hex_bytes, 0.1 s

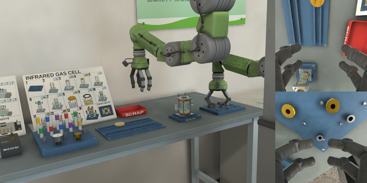R 392 431 1475, -4 99 -13, 95 0 -30, 22, tips 19 -19 131, 18 19 131, -18 19 131, -18 -19 131. L 1 288 1420, 0 100 0, -45 0 89, 74, tips 19 45 146, 18 -45 147, -18 -45 146, -18 45 146. Base. Camera 467, -1 21 98, 100 5 0

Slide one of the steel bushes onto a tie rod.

8067F583E7FC7FF7F2E258008278008007DF8008007DF8008008217FF80080080080080080069C800800800800800800800800800800800800800800800
